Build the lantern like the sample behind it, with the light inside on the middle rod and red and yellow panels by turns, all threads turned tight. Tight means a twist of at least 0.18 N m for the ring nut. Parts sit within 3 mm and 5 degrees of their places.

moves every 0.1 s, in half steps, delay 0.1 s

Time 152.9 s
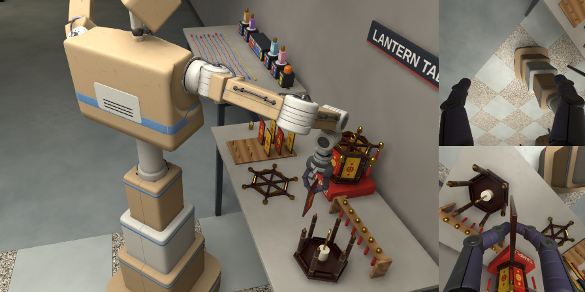C538 R587723475498600502421497562000t500492645i500509646e552625446 L418664637500600500586500449126t500575646i500426647e366589627

hold
hold
hold
hold
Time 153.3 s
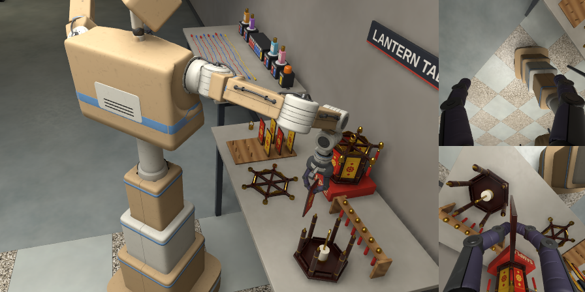C538 R587723474498600501421497562000t500492645i500509646e552625446 L418664637500600500586500449126t500575646i500426647e366589626

hold
hold
R498518488500502500500
R499544478
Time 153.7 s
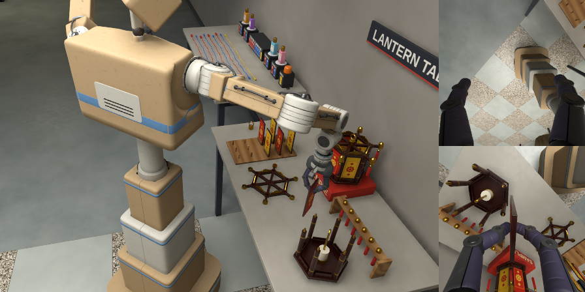C538 R587723475498600501421497562000t500492645i500509646e552625446 L418664637500600500586500449126t500575646i500426647e366589627

R499574484
R499594494
R498606498
R498604500
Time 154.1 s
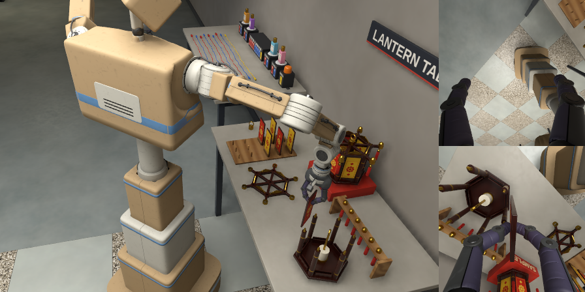C538 R587738472497600501422497562000t500492645i500509646e556628452 L418664637500600500586500449126t500575646i500426647e366589626

R496596501
R496582499
R496562499
R496542499
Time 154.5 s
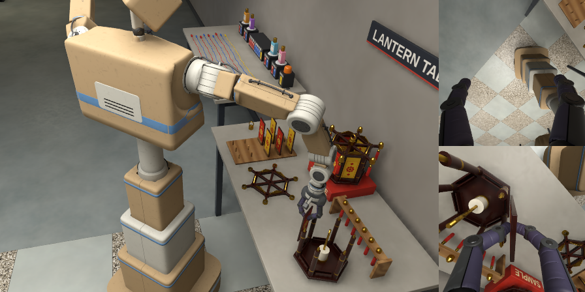C538 R588759472497600501422497562000t500492645i500509646e563638465 L418664637500600500586500449126t500575646i500426647e366589627

R496520499
hold
hold
hold
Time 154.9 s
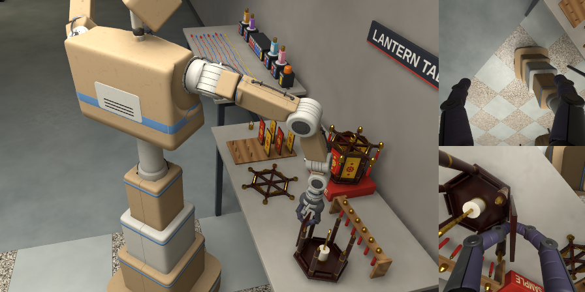C538 R587765472498600501422497562000t500492645i500509646e564643469 L418664637500600500586500449126t500575646i500426647e366589626

hold
hold
R500496498
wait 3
R503496493
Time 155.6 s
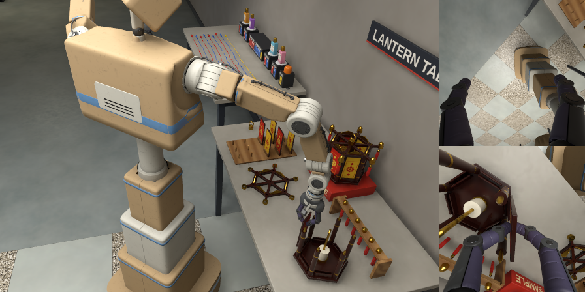C538 R588765472498600501422497562000t500492645i500509646e564643469 L418664637500600500586500449126t500575646i500426647e366589626

R510496488
R515498485502502500500
R516498487
Rt500519490i500469481
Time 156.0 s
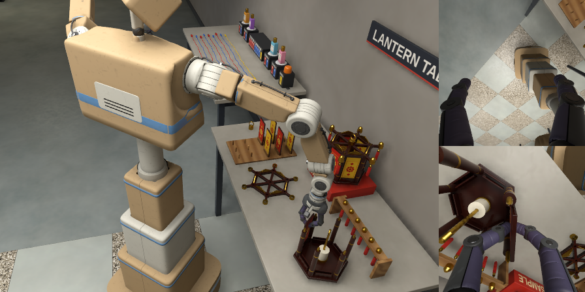C538 R590765470498600502422497563000t500492645i500509646e564644469 L418664637500600500586500449126t500575646i500426647e366589626

R501496496
hold
hold
hold
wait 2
